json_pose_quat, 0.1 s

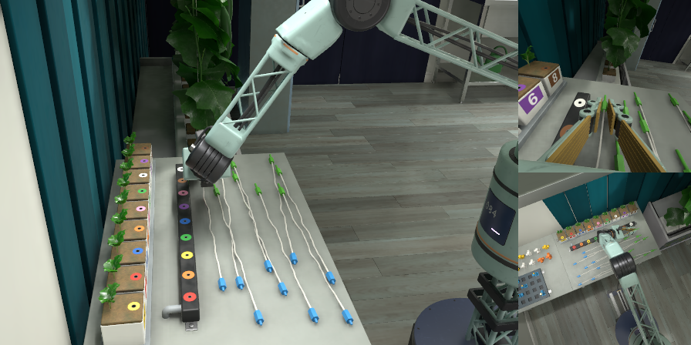R 940 -272 861, 1 -85 -53, -100 -1 -1, 15. Base. Camera 1007 1041 1583, -16 -86 -49, -99 16 4
{"arm": {"position": [0.940, -0.272, 0.861], "rotation": [0.340, 0.620, -0.616, 0.347], "gripper": 0.015}, "base": [0.000, 0.000, 0.000]}

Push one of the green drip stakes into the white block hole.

{"arm": {"position": [0.934, -0.262, 0.892], "rotation": [0.300, 0.608, -0.685, 0.265], "gripper": 0.000}}
